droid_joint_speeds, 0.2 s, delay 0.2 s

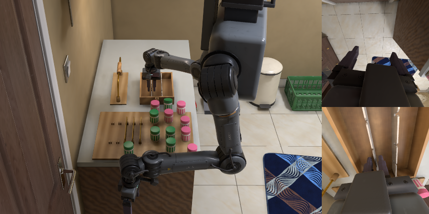R joints 13 8 33 66 1 -81 42, 432 -509 899, 0 0 -100, -97 -23 0, 20. L joints -17 -5 17 113 7 -95 -24, 310 344 972, 0 0 -100, 0 -100 0, 94. Torso joints 670. Base. Camera -6 1328 2253, 16 -77 -62, -98 -21 1

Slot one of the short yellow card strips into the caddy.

[-0.16, -0.16, -0.29, 0.60, 0.15, -0.38, 0.16, 0.79, 0.00, 0.00, 0.00, 0.00, 0.00, 0.00, 0.00, 0.00, -0.001, 0.000, 0.000, 0.00]
